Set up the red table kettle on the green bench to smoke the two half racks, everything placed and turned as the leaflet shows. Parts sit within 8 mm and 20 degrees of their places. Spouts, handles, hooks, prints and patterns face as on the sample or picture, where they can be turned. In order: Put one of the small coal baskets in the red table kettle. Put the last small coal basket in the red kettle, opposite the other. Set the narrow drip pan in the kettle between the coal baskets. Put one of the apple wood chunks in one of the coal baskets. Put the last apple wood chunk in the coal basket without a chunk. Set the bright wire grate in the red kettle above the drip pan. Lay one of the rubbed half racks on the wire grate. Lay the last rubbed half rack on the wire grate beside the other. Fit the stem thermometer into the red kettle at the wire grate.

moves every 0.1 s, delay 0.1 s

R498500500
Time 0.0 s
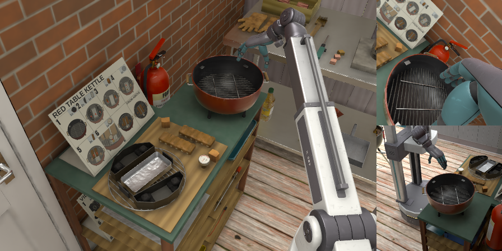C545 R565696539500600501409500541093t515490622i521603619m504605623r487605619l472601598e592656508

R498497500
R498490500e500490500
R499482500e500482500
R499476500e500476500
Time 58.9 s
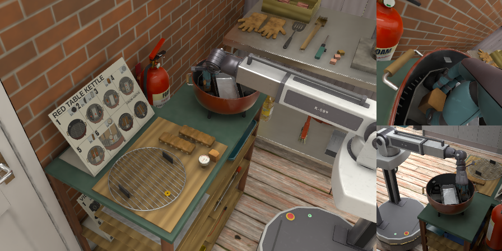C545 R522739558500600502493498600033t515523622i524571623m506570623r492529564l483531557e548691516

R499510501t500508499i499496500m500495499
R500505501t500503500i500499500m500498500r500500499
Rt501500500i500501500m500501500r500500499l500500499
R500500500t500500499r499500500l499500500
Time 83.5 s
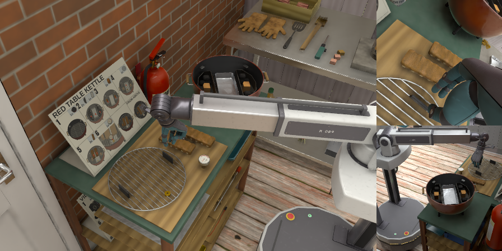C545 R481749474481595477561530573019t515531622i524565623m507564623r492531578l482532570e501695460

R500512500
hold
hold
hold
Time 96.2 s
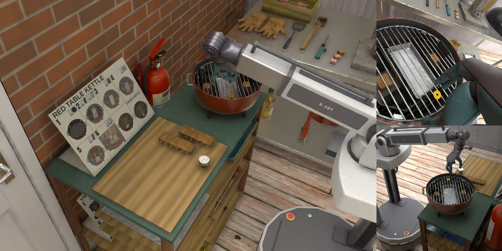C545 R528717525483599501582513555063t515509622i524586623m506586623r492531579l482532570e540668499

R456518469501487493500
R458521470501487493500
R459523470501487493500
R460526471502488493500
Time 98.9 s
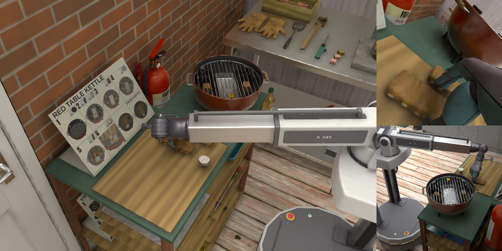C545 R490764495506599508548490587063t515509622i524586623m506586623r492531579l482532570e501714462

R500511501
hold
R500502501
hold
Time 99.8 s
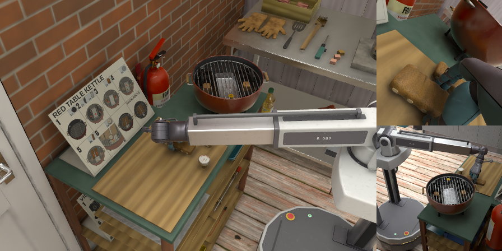C545 R490767495506599508548490587054t515512622i524582623m506580623r492531579l482532570e501717462

Rt500498500m500500499
Ri500497500m500501500
hold
Rt500502500i500502500m500499500
Rt500507500i499500500m500496500r500500498l501500499
Rt500512499i499497500m500494499r500499496l501499496
Rt501512498i500496500m500494499
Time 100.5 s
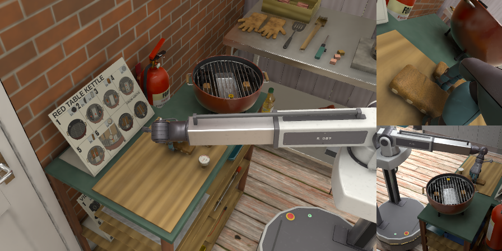C545 R490767495506599508548490587053t515513622i523581623m506580623r492531578l482532569e501717462

R501495501t501512498i500494500m500493499r500499496l501499496
R501487501500499500500m500492499r500499496l502500496
R500475502500496500500r500499496
R501464503500492500500t500512498r500499496l501500496
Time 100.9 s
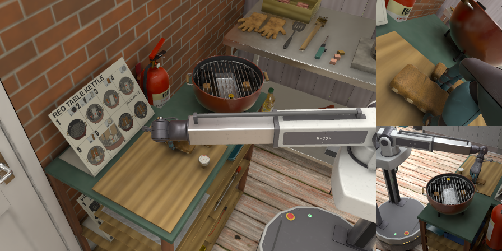C545 R490763495506599508547490588051t516514622i524580623m507579623r492530573l484531564e502712462

R502460503500487500500r500499496l500499496
R503465504500483500500
R504468506500482500500r500499496l500500497
R505469508500481500500
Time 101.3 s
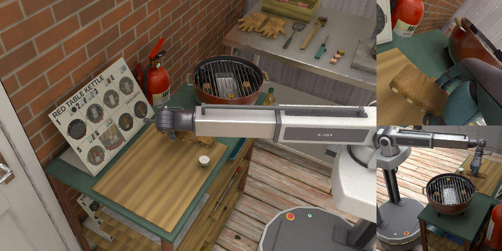C545 R490748496504599509528490595051t516514622i524580623m507579623r492529569l483530559e510699461

R506470509500481500500r500500496
R508470510500481501500
R509472511500482501500
R509472513500482500500r500500497
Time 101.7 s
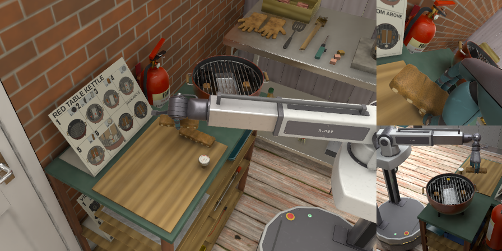C545 R493735499501600510501490600051t515514622i524580623m507579623r492528566l483531557e522688464

R510474515500481500500
R512476517500481501500
R514477519500481501500
R514479520500482500500
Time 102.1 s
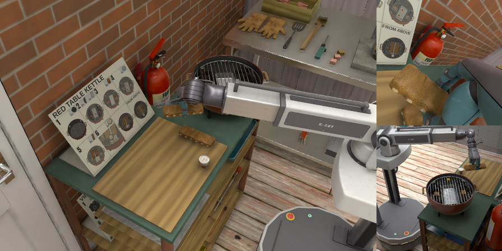C545 R497725506498599510474490596051t515514622i524580623m507579623r492528565l483531557e535680472

R515480521500482500500
R516483522500482500500
R517485523500481501500
R517488524500481501500
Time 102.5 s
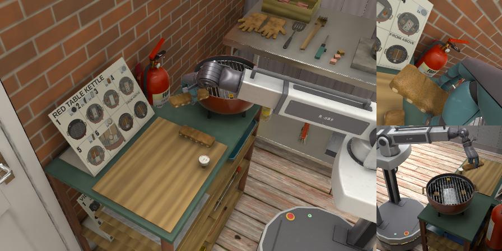C545 R503717515496599509449490585051t515514622i524580623m507579623r492528565l483531557e548674483

R517489524500482500500
R517491525500482500500
R518494525500481500500
R518495526500481500500
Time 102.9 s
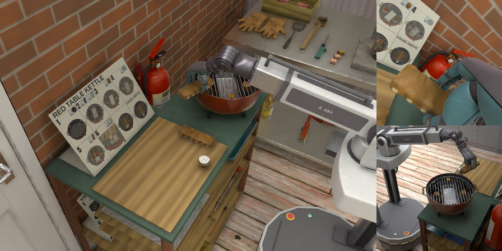C545 R510713525493599507427490568051t515514622i524580623m507579623r492528565l483531557e560671496

R518496526500481500500
R519498526500482500500
R519500526500482500500
R518501526500481500500
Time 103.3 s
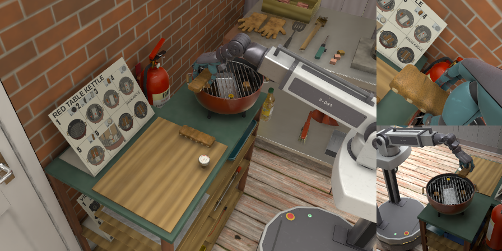C545 R518712535491599505412490546051t515514622i524580623m507579623r492528565l483531557e569671512

R518502526500481500500
R518504526500481500500
R518505525500481500500
R517506525500481500500
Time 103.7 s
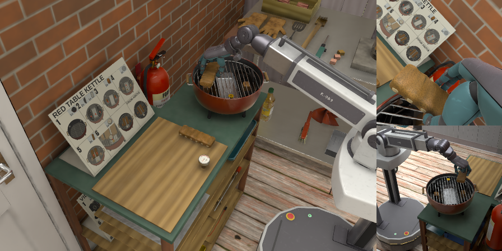C545 R526713548490599503402489515051t515514622i524580623m507579623r492528565l483531557e576672529

R518509526500483500500
R520514528500485500500
R518515525500490500500
R513515518500495499500
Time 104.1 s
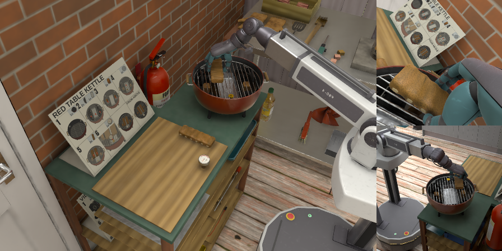C545 R533718558489599501401489495051t515514622i524580623m507579623r492528565l483531557e582676545

R506511509
R502505504
hold
hold
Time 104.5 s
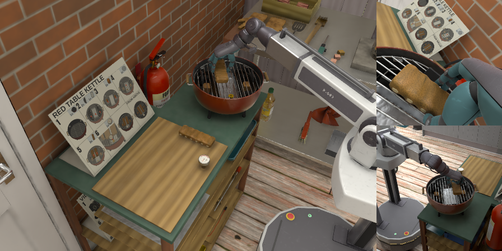C545 R536722561490599500401490493051t515514622i524580623m507579623r492528565l483531557e583679548

hold
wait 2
R499499499
hold
R499500499
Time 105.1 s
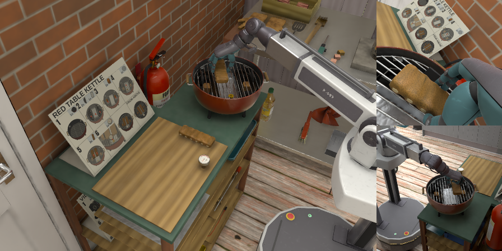C545 R536722561490599500401490493051t515514622i524580623m507579623r492528565l483531557e583678547

R499500500
hold
R499500501
R500505500501500501500
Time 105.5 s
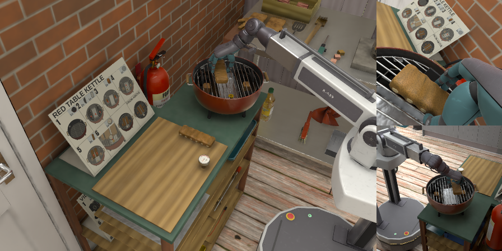C545 R535722561490599500401490493051t515514622i524580623m507579623r492528565l483531557e582679547

R500511500502500501500
R500513500
R500512500501500500500
R500511500
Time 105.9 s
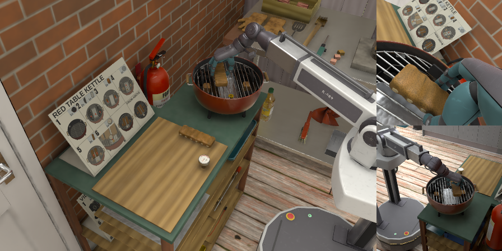C545 R536727561489599502401489493051t515514622i524580623m507579623r492528565l483531557e583683546

R500509501t500509499i500497500m499494499
R499505501t500503500i500499500m500498500r500500499l501500500
Rt500499500i500501500m500501500r499500500l500501500
Rr499500500l500500501
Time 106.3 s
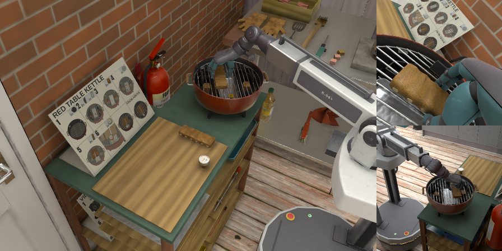C545 R536729561489599503401489493054t515513622i524581623m507581623r492528565l483531556e583685546

Rt500499500i500501500m500501500r501500500l500500501
Rr501500500
hold
R500499500
R500491500
R499483499t500499500i500501500m500501500
R494478490500505500500t500497500i500503500m500504500
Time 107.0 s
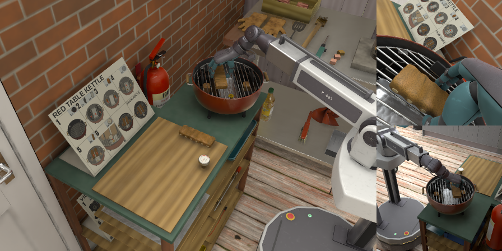C545 R536727561489599503401489493055t515512622i524582623m507582624r493528565l483531557e583682546

R490479480500510500500t500497500i500503500m500505500r499500503l500500502
R489484477500514500500i500503500l500500508
R489490478500517500500i500501500r499502506l500500506
R489493479500519500500i500501500r499502506l500501508
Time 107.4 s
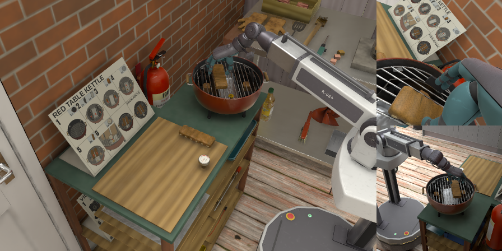C545 R532719552489599505401489512063t515509622i524586623m507586624r492529570l483531562e581676532

R489495479500519500500r500501505l500501505
R489495479500519500500r500501504l499501504
R489496479500519500500r500501503
R489498479500519500500l500501502
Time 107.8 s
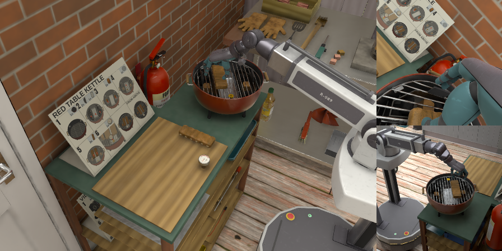C545 R528717544491599507407489536063t515508622i524586623m507587624r492530576l482532567e577675516

R489499479500518500500l500501503
R488500479499518501500r500500501
R488501479499519501500
R489503479500519500500
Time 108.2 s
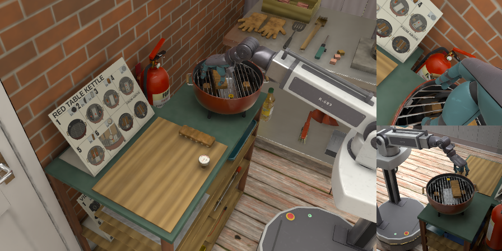C545 R524716535492599508421489560063t515508622i524586623m507587624r492531578l482533570e571675502

R489504479500519500500
R490506480500519500500
R490507480500519500500
R489508481499518500500
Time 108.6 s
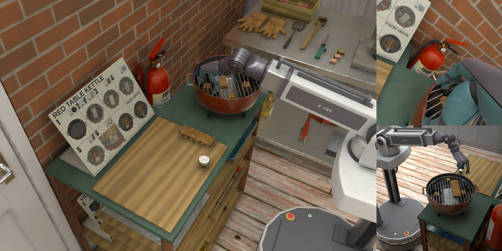C545 R520719524495599511443488582063t515508622i524586623m507587624r492531578l482533570e563677489

R489510481499518500500
R490512482500519500500
R491513483500519500500
R492515485500519500500
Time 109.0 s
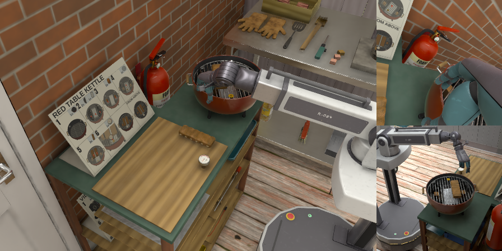C545 R516723517497599511465488593063t515508622i524586623m507587624r492531578l482533570e553680479

R492517486500519500500
R493518488499518500500
R493520489499519500500
R494521490499519500500
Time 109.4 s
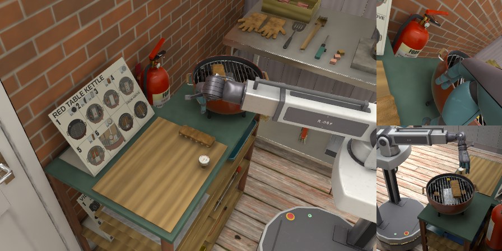C545 R513730511500599511492489599063t515508622i524586623m507587624r492531578l482533570e542687472

R495521491500519500500
R496522493500518499500
R496523495499518499500
R496523496499519500500
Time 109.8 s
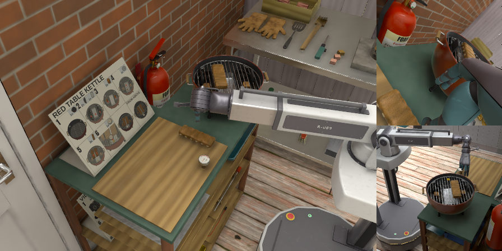C545 R512739507503599511519489597063t515508622i524586623m507587624r492531578l482533570e531694469

R497523496500519500500
R498527497500517500500
R498530498499514500500
R499527499499509500500
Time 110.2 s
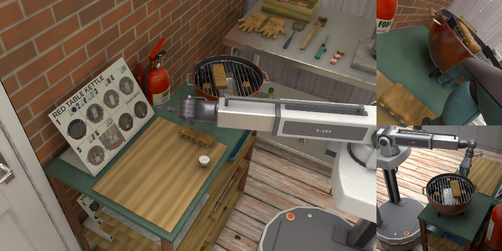C545 R511751505505599510544489589063t515508622i524586623m507587624r492531578l482533570e522704470

R500520500
R500511501
hold
hold
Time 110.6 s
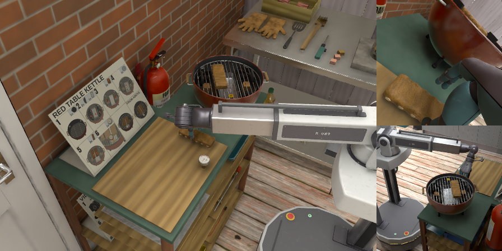C545 R510758504506599509549489586063t515508622i524586623m507587624r492531578l482533570e521709470

hold
hold
hold
R500500502
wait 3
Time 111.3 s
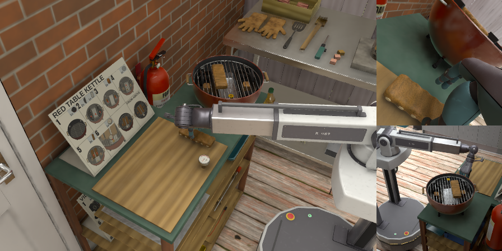C545 R510758505506599509549490587063t515508622i524586623m507587624r492531578l482533570e521709470

R501506501
R501512501
R501515501
R500515501
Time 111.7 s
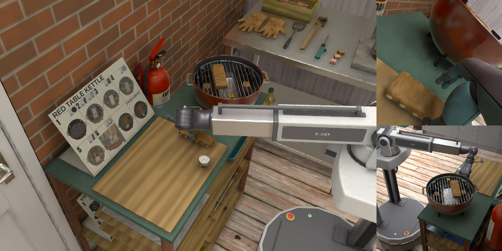C545 R511762505506599509549489586063t515508622i524586623m507587624r492531578l482533570e522712470

R500514501
R500512501
R500506501
hold
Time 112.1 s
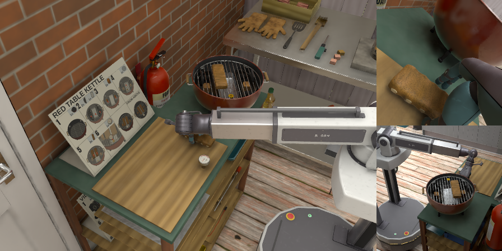C545 R511767505506599509549489587063t515508622i524586623m507587624r492531578l482533570e521716470

Rt500502500i500502500m500498500
Rt500505500i500499500m500495500
hold
Ri500497500m500494500
Rt500502500i500497500m500494500
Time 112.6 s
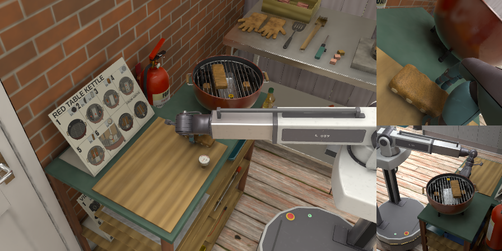C545 R511766505506599509549490587057t515512622i524585623m507582624r492531578l482533570e521716470

Rt500497500m500498500
Ri500498500m500499499
Ri500498500
Ri500498500
Ri500498500
Ri500498500
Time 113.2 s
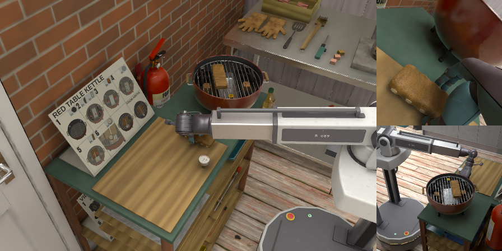C545 R511766505506599509549490587055t515510622i524580623m507580623r492531578l482533570e522716470

Ri500498500
hold
Ri500498500
Ri500498500
hold
Rt500505500i500501500m500498500r500500499
Rt500510499i500499500m500496500r500499497l501499498
Rt500514498i499496500m500494499r500499496l502499496
Ri499495500r500499496
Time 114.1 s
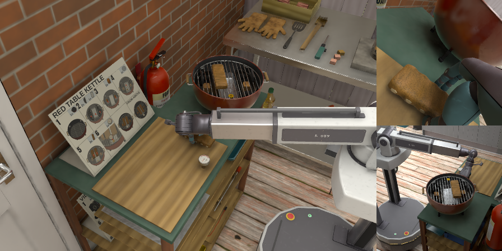C545 R511766505506599509549490587052t515513622i524580623m507579623r492530576l482532568e521716470

R500499501t500512498i499493499m499492498r500499496l502499496
R500491501r500499496l501499496
R500481501500499500500r500499496l501499496
R500469501500495500500i500494500r500499496l501499496
